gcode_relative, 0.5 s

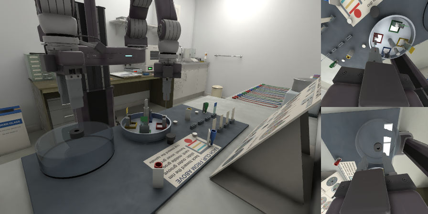R 385 -272 1001, 0 0 -100, -99 -11 0, 43. L 439 34 970, 0 0 -100, -72 -70 0, 0. Base. Camera 815 -388 1129, -65 68 -34, 72 70 3

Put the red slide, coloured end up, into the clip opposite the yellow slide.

T2 G91 G1 X1.5 Y-1.8 Z-14.0 A0.2 B0.5 C0.5 S0.0
